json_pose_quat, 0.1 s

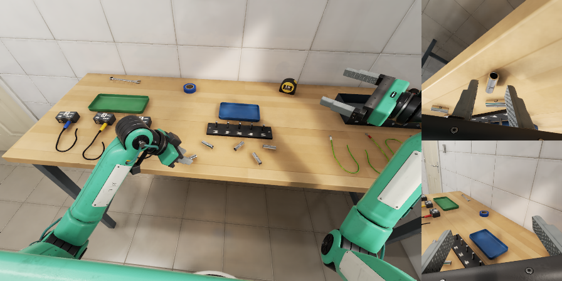R 592 -273 265, 64 77 -7, 75 -60 26, 110. L 508 130 31, 34 -45 -82, 80 60 0, 38. Camera 133 8 540, 66 7 -74, 10 -100 0
{"right": {"position": [0.592, -0.273, 0.265], "rotation": [0.205, -0.616, -0.396, -0.649], "gripper": 0.110}, "left": {"position": [0.508, 0.130, 0.031], "rotation": [0.266, 0.427, 0.854, -0.133], "gripper": 0.038}}

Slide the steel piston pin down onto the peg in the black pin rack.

{"right": {"rotation": [0.205, -0.616, -0.396, -0.650]}, "left": {"position": [0.514, 0.122, 0.018], "rotation": [0.265, 0.431, 0.852, -0.134], "gripper": 0.031}}
